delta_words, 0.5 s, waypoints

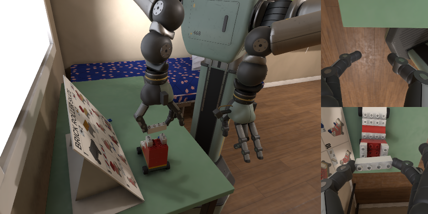R 5 341 478, 4 100 3, 90 -5 44, 57, tips 0 -39 145, 23 78 145, 0 35 146, -23 78 145. L 257 399 495, 0 100 0, -31 0 95, 44, tips 0 32 145, 23 -103 129, 0 -30 147, -23 -103 129. Base. Camera 530, 3 50 86, 100 -5 0

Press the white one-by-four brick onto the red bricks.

R right 13 down 21 near 23 tipnear 1 cw 8 close 15t500531491i500500500m500457483r500500500 L right 0 tipaway 0 close 1t500500500i500500500m500499499r500501501 B500500500
